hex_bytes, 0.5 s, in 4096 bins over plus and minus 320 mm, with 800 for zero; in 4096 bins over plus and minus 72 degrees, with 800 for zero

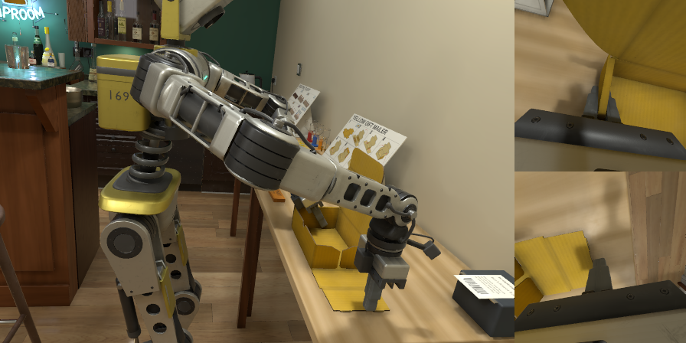R 269 444 594, 0 100 0, 13 0 -99, 0. L 238 455 965, 57 82 7, 13 0 -99, 9. Base. Camera 480, 3 32 95, 99 -11 0

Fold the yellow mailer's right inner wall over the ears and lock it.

7F47CE887800800800FD7800800800800800800F54800800800
